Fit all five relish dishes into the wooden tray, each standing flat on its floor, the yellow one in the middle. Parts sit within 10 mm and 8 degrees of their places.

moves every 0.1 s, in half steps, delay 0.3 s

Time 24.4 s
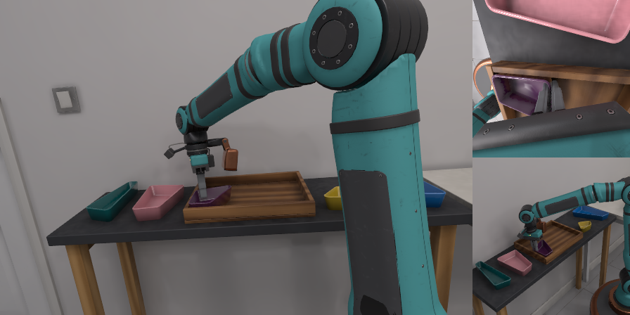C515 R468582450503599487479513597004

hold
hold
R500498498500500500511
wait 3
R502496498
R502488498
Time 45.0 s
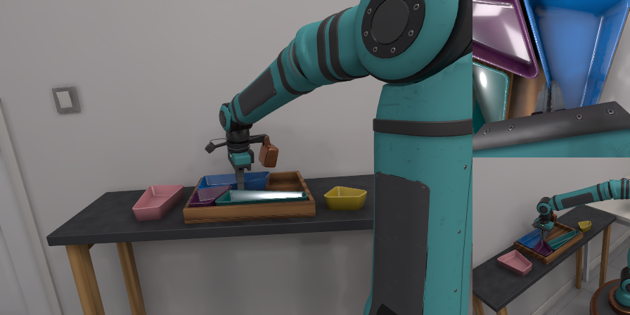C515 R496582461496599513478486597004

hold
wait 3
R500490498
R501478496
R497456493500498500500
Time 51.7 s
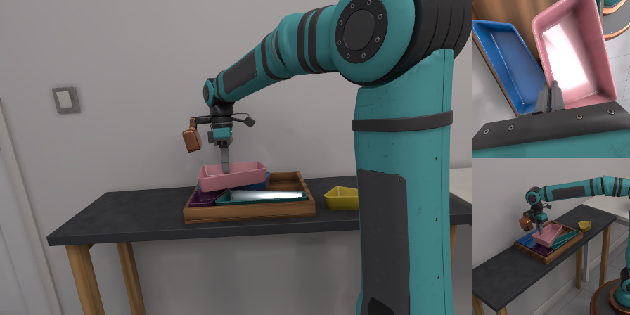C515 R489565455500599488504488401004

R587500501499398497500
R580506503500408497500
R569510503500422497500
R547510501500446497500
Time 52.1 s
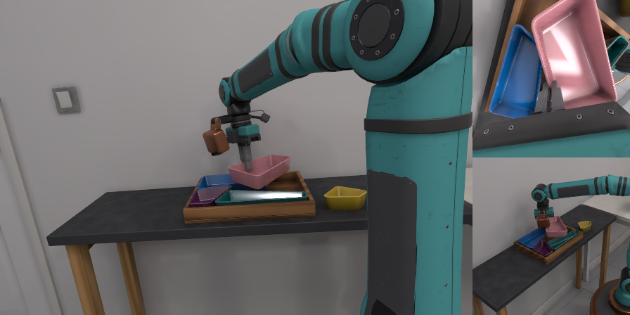C515 R505565456507599491566489426004

R530506500500468496500
R513500499
R504498499499496498500
hold
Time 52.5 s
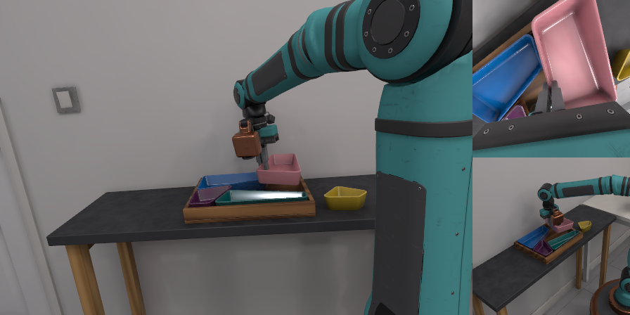C515 R517567457510599496592489463004

hold
R501494497501500497500
hold
hold
R500504500499500498500
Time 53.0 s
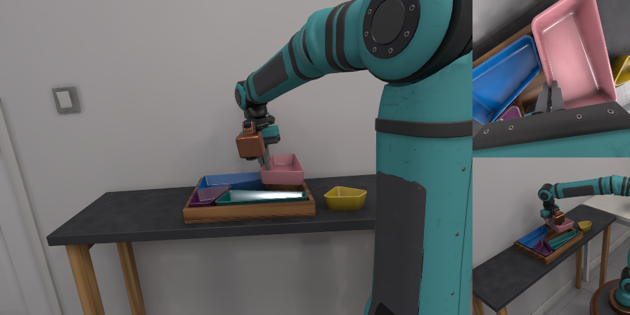C515 R518568457511599496593488467004

R500514500497500497500
R500528500
R501536497
R501542497
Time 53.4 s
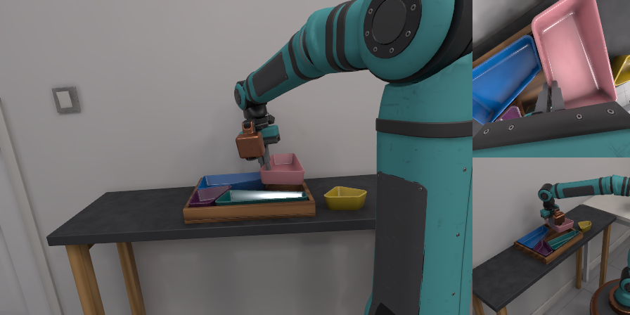C515 R518568457512599496593488467004

R501540497
R502536499
R502528499
R501518497
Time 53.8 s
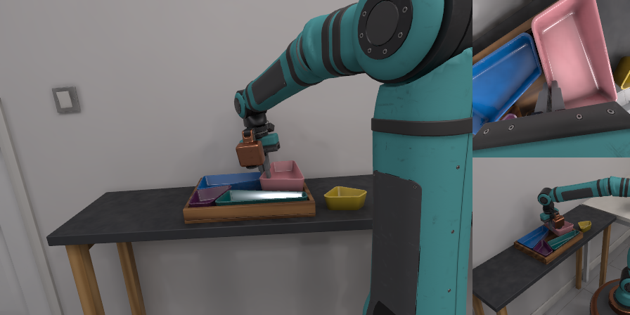C515 R517575457512599495593487467004

R501508497
R499500498
hold
hold
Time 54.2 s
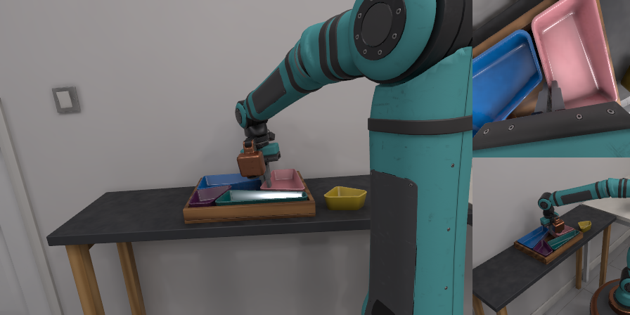C515 R518582457512599495593486467004

R501496497
hold
hold
hold
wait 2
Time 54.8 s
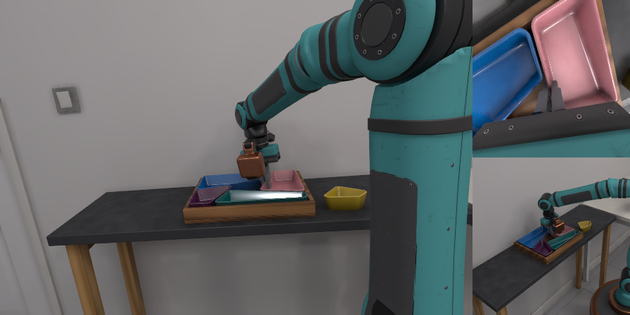C515 R517582457512599495593487467004

hold
hold
R501498497500500500511
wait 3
R500496500
R500486500
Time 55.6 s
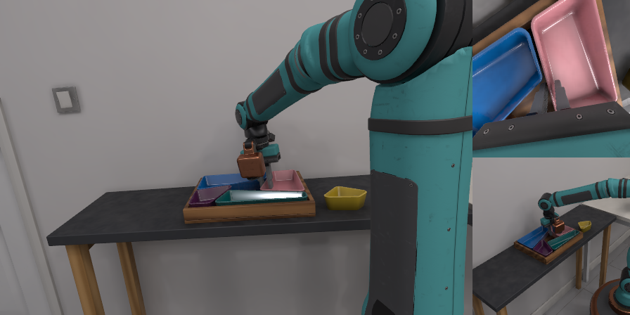C515 R517582457512599495593487467015

R500474500
R501450497
R508438493501502502500
R532446482503508501500
R561466468503516503518
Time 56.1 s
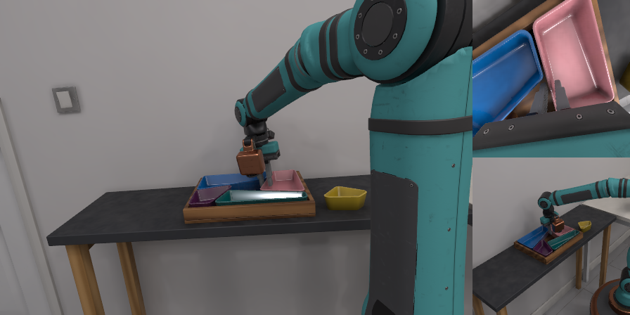C515 R517579457512599495593486467015

R591484451502524506500
R609494440503528507500
R621498433505530506500
R624498431505532506500
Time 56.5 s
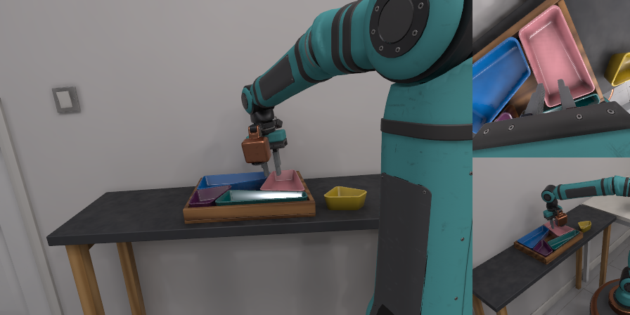C515 R524571453511599495591488461034

R625498432506532506500
R622500435506532506500
R612504440505530504500
R595508449505526503500
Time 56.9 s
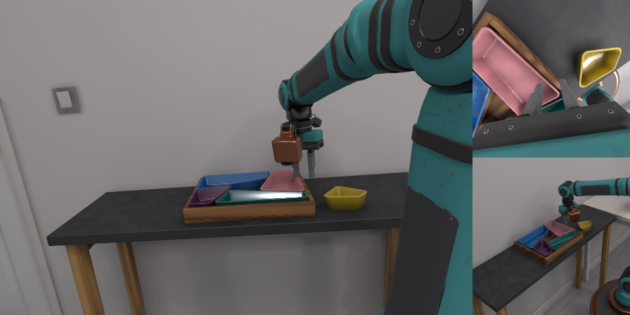C515 R547570441504600497582494443033

R566510465503516503500
R537506481501510501500
hold
hold
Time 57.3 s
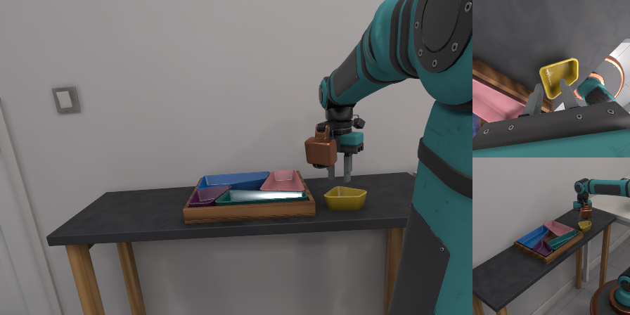C515 R566572431500600500571500429033

hold
R500498497
hold
R500500497
R499500499
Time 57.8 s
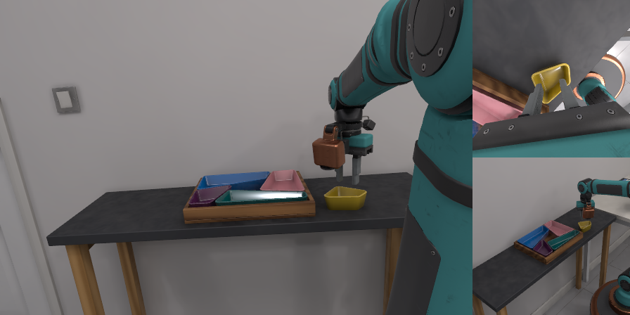C515 R569572430500600500569500427033

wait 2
R500500497
R500512497
R500524500
R500540500
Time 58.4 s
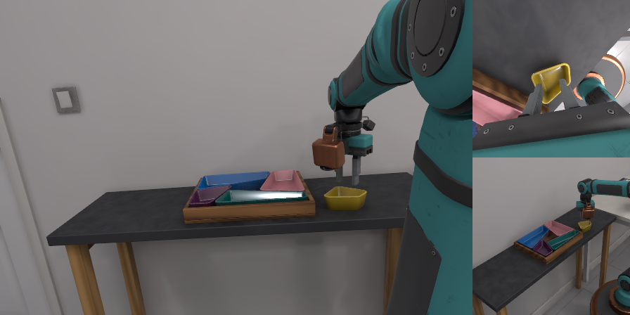C515 R569573430500600500569500427033

R500546500
R500544497
R500534497501500499500
R500520497
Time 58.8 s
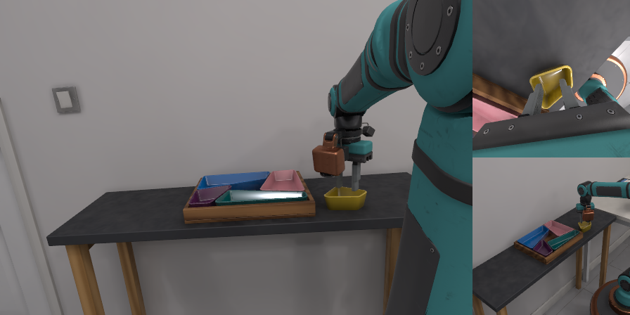C515 R569578430500600500568500427033

R499508499501500499519
hold
hold
hold
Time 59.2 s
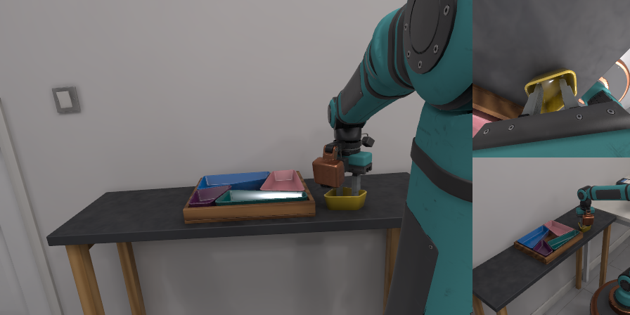C515 R569584430500600500568500427035

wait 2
R501488499
R501474499
R500440497
R499414499
R492408500500508500500
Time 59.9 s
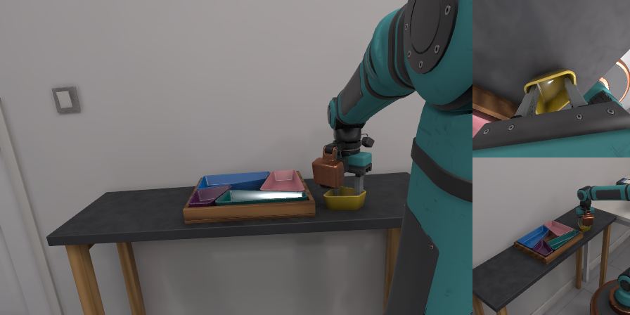C515 R569584430501600500568500427050

R479422505500522500500
R458452510500548500500
R439476517500570500500
R425494520499588502500
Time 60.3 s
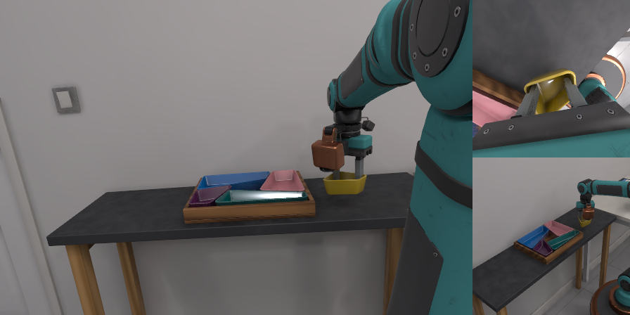C515 R569571430501600500567500426050

R415498523501596503500
R414498522502600501500
R413498523502600500500
R412498523502600502500
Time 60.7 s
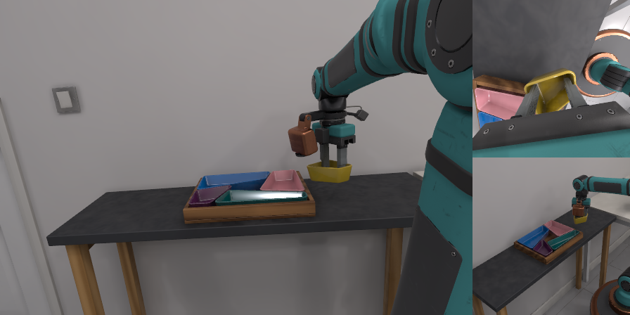C515 R559565433501600500533499406050

R409498526502602502500
R407498525503604501500
R407498525501606502500
R408500524501606502500
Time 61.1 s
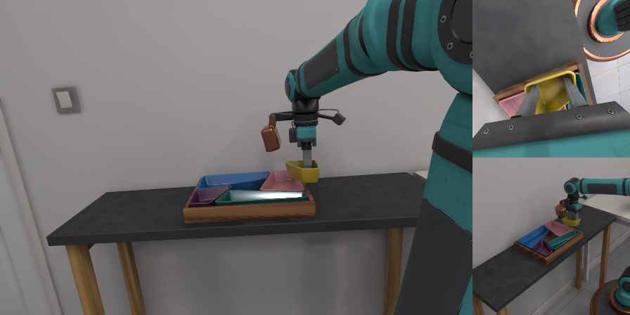C515 R543565437501600500469500405050

R409498524501606501500
R408500524502604501500
R409500524502604501500
R416506523502596500500
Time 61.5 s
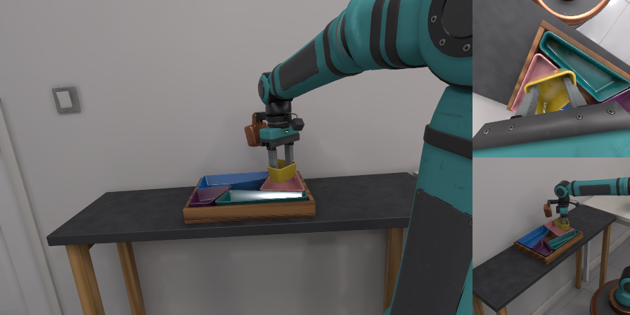C515 R525565442501600500416501445050

R429510519502586502500
R449512513500562502500
R471508507500538502500
R486504503
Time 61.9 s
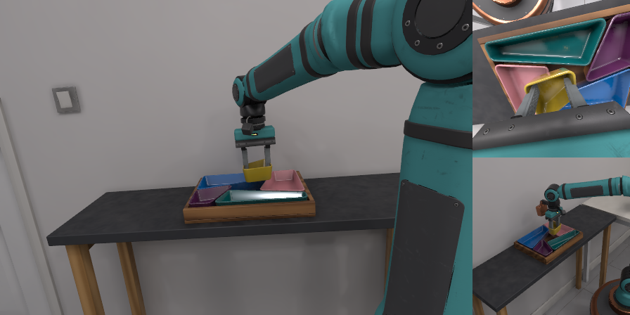C515 R508566447501600500400501509050

hold
R501496497500500500500
hold
hold
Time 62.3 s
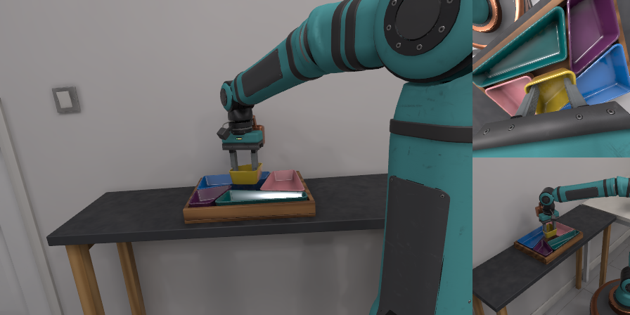C515 R501568449500600500408500538050

hold
hold
R502506499
R502514499503502501500
R502528499
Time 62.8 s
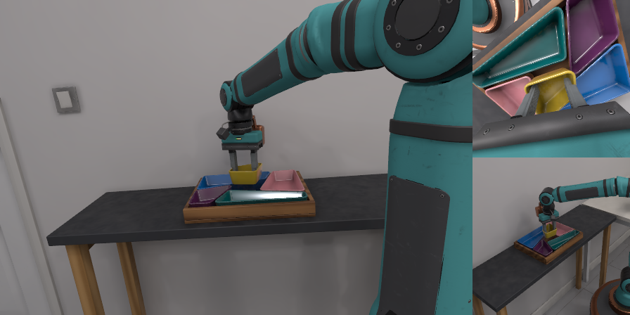C515 R501568449500600500408501538050

R502536499
R502542499
R501542497
R501536497
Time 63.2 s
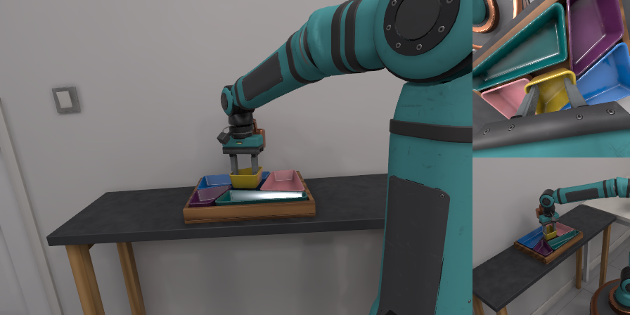C515 R501572449500600501408500539050

R501528497
R502518499
R502510499
hold
